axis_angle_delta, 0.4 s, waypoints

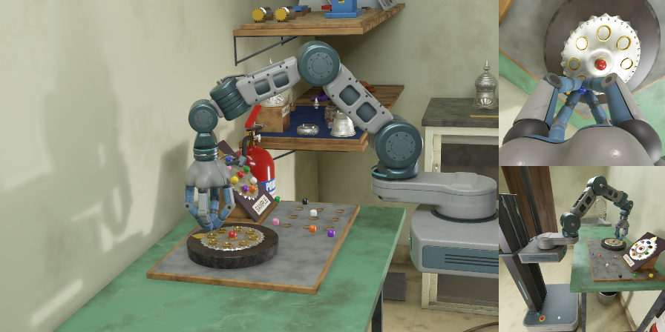R 643 153 92, 0 0 -100, -9 100 0, 12, tips 0 -14 156, 15 0 157, 0 16 157, -16 0 156. Base. Camera 12 1668 688, 32 -91 -27, -95 -32 -5

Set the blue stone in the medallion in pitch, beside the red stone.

position: 0.0 -0.1 -1.5; gripper: 0.0; thumb: 0.0 1.7 -1.1; index: -2.8 0.0 -1.8; middle: 0.0 -2.8 -1.8; ring: 2.7 0.0 -1.7
base: 0.0 0.0 0.0
